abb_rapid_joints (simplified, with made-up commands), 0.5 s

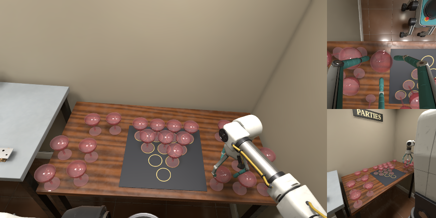R joints 104 93 -109 117 86 -84 -36, 407 -542 901, 0 0 -100, 50 86 0, 87, tips 0 -50 199, 43 25 200, -43 25 200. Torso joints 356. Base. Camera -76 -215 1733, 71 -4 -70, 1 -100 7
MoveAbsJ [104.1,93.0,-109.3,116.5,85.8,-83.8,-35.8], v10, fine, tool0;
g_MoveTo 86.8;
Set_thumb [0.0,-49.6,199.2];
Set_index [43.5,25.0,199.7];
Set_middle [-43.0,24.7,199.9];
Set_torso [356.1];
Set_base [0.0,0.0,0.0];

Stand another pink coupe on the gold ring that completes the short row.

MoveAbsJ [100.2,92.1,-111.8,115.4,83.4,-77.9,-35.5], v80, fine, tool0;
Set_thumb [0.0,-49.8,199.2];
Set_index [43.5,25.2,199.7];
Set_middle [-42.6,24.2,199.9];
Set_base [0.1,-0.2,0.0];
